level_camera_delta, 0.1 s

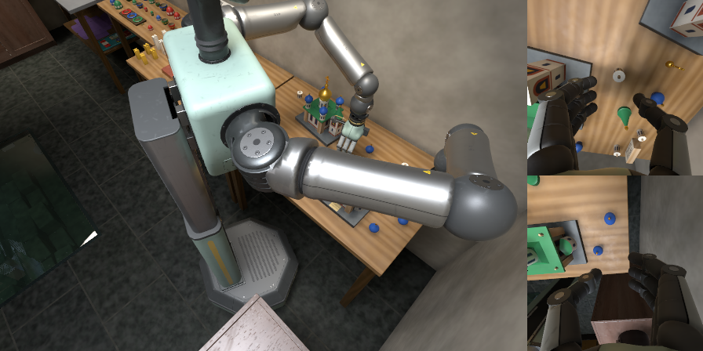R 429 834 436, 0 100 1, 67 0 -74, 39, tips 0 -29 145, 23 27 147, 0 28 147, -23 28 146. L 301 948 778, 0 100 0, 59 -1 80, 54, tips 0 36 145, 23 -35 147, 0 -35 147, -23 -34 147. Base. Camera 1865, -4 82 56, 100 5 0

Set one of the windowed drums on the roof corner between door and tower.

R500500500500500500501t500499500i500500500m500500500r500500500 L502536510501493501500t500501500i500500500m500500500r500500500 B500500500
